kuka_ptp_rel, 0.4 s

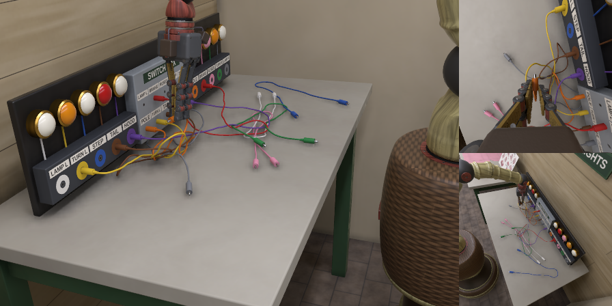R joints -13 18 23 79 10 56 -69, 657 189 942, 4 16 -99, 97 -23 1, 12. Torso joints 97. Base. Camera 127 1161 1331, 35 -84 -42, -93 -37 -4

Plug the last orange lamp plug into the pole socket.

PTP_REL {A1 8.96, A2 -4.21, A3 1.50, A4 4.67, A5 -0.67, A6 -3.91, A7 12.47}
GRIP(6.6)
